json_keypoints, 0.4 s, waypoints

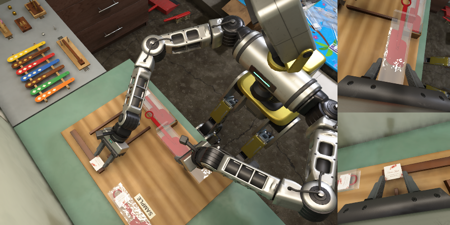R 688 -180 38, 70 4 -71, 7 -100 0, 49. L 430 5 93, 3 -50 -87, -100 -5 0, 62. Base. Camera 713 214 1065, -31 -35 -88, -80 60 4
{"right": {"points": [603.4, -185.6, 123.5, 685.5, -145.9, 38.3, 690.0, -214.6, 38.5]}, "left": {"points": [427.3, 65.0, 197.6, 389.6, 3.5, 93.4, 471.0, 7.3, 93.6]}, "base": [0.0, 0.0, 0.000]}

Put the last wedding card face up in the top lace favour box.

{"right": {"points": [540.0, -233.7, 166.0, 596.3, -161.8, 81.0, 630.4, -220.8, 81.1]}, "left": {"points": [427.2, 65.0, 197.7, 391.4, 3.5, 93.6, 469.0, 7.2, 93.7]}, "base": [0.0, -0.1, 0.000]}
